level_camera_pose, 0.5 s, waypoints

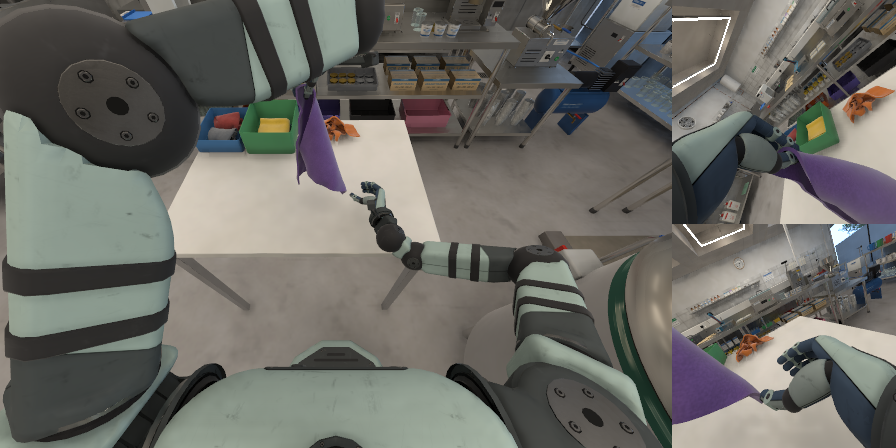R 69 510 465, -72 26 64, 67 1 74, 40, tips 12 13 104, 17 65 106, 3 66 106, -10 66 103. L -64 238 500, -14 95 27, 39 30 -87, 0, tips 10 -33 105, 19 -40 105, 1 -42 107, -10 -39 102. Base. Head 0 56. Camera 1408, 0 83 56, 100 0 0
R517627366428526564567501574040t500500500i500500500m500500500r500500500 L484559375486595527539530413000t500500500i500500500m500500500r500500500 B500500500 E500500

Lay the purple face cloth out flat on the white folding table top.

R510625353423518561562500579040 Lt504481492i497509496m503509495
